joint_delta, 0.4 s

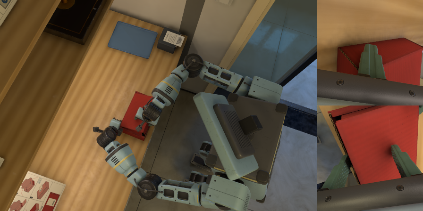R joints 110 10 -92 88 76 -85 -11, 515 18 109, 20 0 -98, 98 1 20, 72. L joints 85 16 -54 54 89 -75 25, 636 65 51, 2 -64 -76, 0 -76 64, 0. Torso joints 445. Base. Camera 367 435 1591, 7 -34 -94, -92 -38 7

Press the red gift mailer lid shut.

R474483521427584466437499 L500501500504499500504500 B500500500
